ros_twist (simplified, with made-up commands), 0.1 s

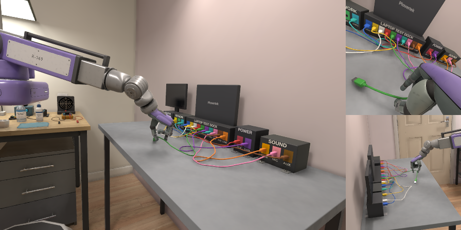R 628 -226 50, -1 20 -98, 99 -10 -3, 6, tips 15 30 122, 15 66 123, 6 36 87, -9 31 78, -19 32 70. Base. Camera 419 -914 248, 34 93 -14, 94 -34 5

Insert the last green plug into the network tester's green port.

twist: {linear: {x: 0.004, y: 0.069, z: 0.012}, angular: {x: -0.01, y: 0.05, z: 0.14}}
gripper: {position: 0.007}
thumb: {thumb_x: 0.000, thumb_y: 0.000, thumb_z: 0.000}
index: {index_x: 0.000, index_y: 0.000, index_z: 0.000}
middle: {middle_x: 0.000, middle_y: 0.000, middle_z: 0.000}
ring: {ring_x: 0.000, ring_y: 0.000, ring_z: 0.000}
little: {little_x: 0.000, little_y: 0.000, little_z: 0.000}
cmd_vel: {linear: {x: 0.000, y: 0.000}, angular: {z: 0.00}}
